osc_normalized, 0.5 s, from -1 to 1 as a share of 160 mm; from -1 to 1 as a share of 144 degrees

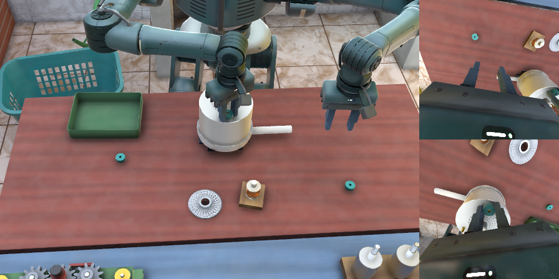R 405 44 174, 0 0 -100, 64 -77 0, 25. L 455 305 226, 0 1 -100, 7 -100 -1, 41. Base. Camera 1194 72 1053, -62 -6 -78, -11 99 1

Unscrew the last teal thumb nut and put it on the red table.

[-0.001, 0.002, 0.000, 0.000, -0.001, 0.011, 0.71, 0.000, 0.000, 0.000, 0.000, 0.000, -0.019, 0.26, 0.000, 0.000, 0.000]
